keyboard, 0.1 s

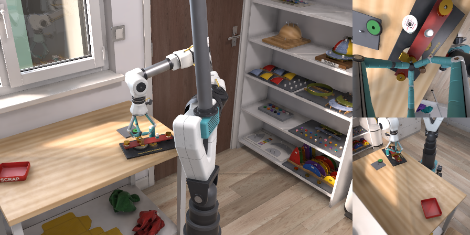R -168 1014 1611, 0 100 0, 40 0 -92, 11, tips 0 -11 164, 11 7 166, -11 6 167. Base. Camera 1854, 0 49 87, 100 -1 0

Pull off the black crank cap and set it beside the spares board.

> a13 r2 w10 x11 thumb 0 -3 2 index 3 2 2 middle -2 2 3
